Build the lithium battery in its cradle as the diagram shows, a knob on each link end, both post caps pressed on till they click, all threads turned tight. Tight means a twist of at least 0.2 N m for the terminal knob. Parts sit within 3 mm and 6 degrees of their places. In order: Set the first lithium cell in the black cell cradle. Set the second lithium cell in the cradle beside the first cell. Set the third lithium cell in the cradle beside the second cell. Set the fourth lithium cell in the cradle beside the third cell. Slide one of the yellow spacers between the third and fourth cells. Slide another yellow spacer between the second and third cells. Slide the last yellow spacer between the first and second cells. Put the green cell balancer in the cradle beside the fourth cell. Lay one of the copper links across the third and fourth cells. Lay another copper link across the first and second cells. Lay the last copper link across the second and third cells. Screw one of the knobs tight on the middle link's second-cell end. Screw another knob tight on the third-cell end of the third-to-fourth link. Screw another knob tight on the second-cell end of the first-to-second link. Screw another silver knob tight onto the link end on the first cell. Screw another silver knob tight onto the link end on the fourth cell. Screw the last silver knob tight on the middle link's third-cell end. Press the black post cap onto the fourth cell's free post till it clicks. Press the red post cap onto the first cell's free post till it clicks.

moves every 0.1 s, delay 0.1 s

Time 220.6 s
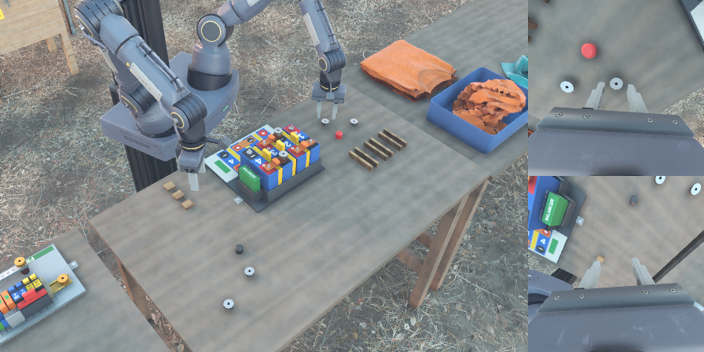C546 R456751492501600500483500401057e402653534 L555793608500600500401500517041e526681657

L499515500500494500500
L499514501
L499508501
hold
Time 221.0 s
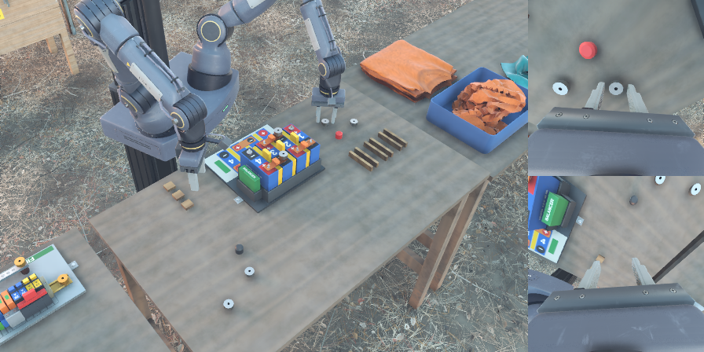C546 R456751492501600500483500401057e402653534 L555799608500600500400500509041e528683655

hold
L499500501500500500460
hold
hold
hold
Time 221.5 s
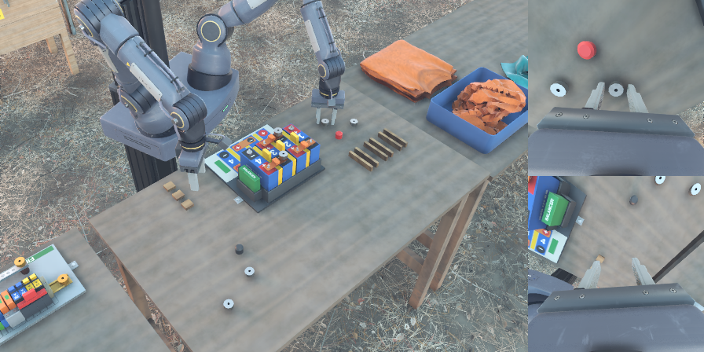C546 R456751492501600500483500401057e402653534 L555800608500600500400500509041e528684655

L499499500
hold
hold
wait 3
L499487500500499500500
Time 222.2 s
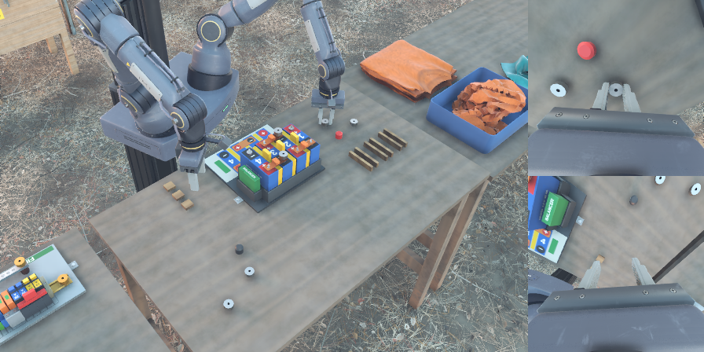C546 R456751492501600500483500401057e402653534 L555800608500600500400500509025e528684655

L498474498500496500500
L494464488500486499500
L490464479500475500500
L487470472500467500500e487485485
